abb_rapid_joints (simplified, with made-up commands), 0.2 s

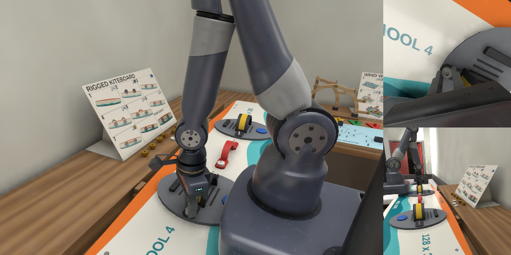R joints -17 37 134 -2 9 -24, 268 64 38, 0 -1 -100, 68 -73 0, 23. Torso joints 594. Base. Camera 83 482 477, 37 -83 -42, -91 -42 3
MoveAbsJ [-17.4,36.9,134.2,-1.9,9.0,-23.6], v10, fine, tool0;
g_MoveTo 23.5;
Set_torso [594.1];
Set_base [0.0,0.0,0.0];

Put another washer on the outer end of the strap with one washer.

MoveAbsJ [-17.4,37.0,134.2,-2.2,8.9,-23.3], v10, fine, tool0;
g_MoveTo 33.5;
